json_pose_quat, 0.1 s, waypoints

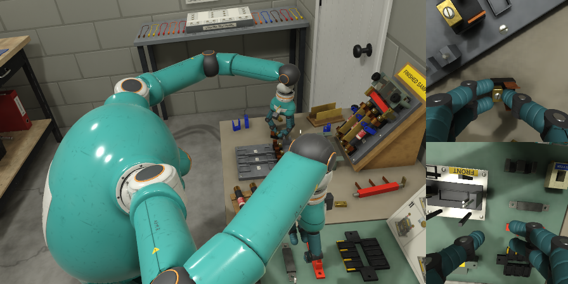R 328 -406 173, -1 0 -100, 13 99 0, 28, tips 0 -23 145, 12 22 147, -12 22 147. L 553 165 27, -10 11 -99, -63 76 15, 8, tips 0 13 145, 12 -12 146, -12 -11 146. Base. Camera 82 -789 772, 18 79 -59, 95 -30 -11
{"right": {"position": [0.328, -0.406, 0.173], "rotation": [0.004, -0.067, -0.998, 0.000], "gripper": 0.028, "thumb": [0.000, -0.023, 0.145], "index": [0.012, 0.022, 0.147], "middle": [-0.012, 0.022, 0.147]}, "left": {"position": [0.553, 0.165, 0.027], "rotation": [0.027, 0.341, -0.937, -0.070], "gripper": 0.008, "thumb": [0.000, 0.013, 0.145], "index": [0.012, -0.012, 0.146], "middle": [-0.012, -0.011, 0.146]}, "base": [0.000, 0.000, 0.000]}

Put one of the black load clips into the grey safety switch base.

{"right": {"position": [0.329, -0.405, 0.174]}, "left": {"position": [0.548, 0.167, 0.037], "rotation": [0.024, 0.340, -0.938, -0.064], "gripper": 0.000, "thumb": [0.000, 0.008, 0.143], "index": [0.012, -0.007, 0.145], "middle": [-0.012, -0.007, 0.144]}, "base": [0.000, -0.001, 0.001]}
